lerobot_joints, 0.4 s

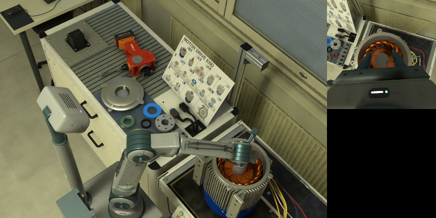R joints 45 6 9 100 33 59 -72, 515 -214 399, 53 21 -82, 37 -93 1, 60. Torso joints 596. Base. Camera -273 -620 1798, 38 45 -81, 78 -63 2
{"j1.pos": 45.5, "j2.pos": 6.2, "j3.pos": 8.6, "j4.pos": 99.6, "j5.pos": 33.2, "j6.pos": 59.1, "j7.pos": -72.3, "grip.pos": 55, "t1.pos": 596.5, "forward.pos": 0.0, "left.pos": 0.0, "turn_left.pos": 0.0}

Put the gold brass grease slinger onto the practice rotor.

{"j1.pos": 39.5, "j2.pos": 5.8, "j3.pos": 11.2, "j4.pos": 92.1, "j5.pos": 25.1, "j6.pos": 64.7, "j7.pos": -60.3, "grip.pos": 57, "t1.pos": 596.4, "forward.pos": 0.0, "left.pos": 0.0, "turn_left.pos": 0.0}
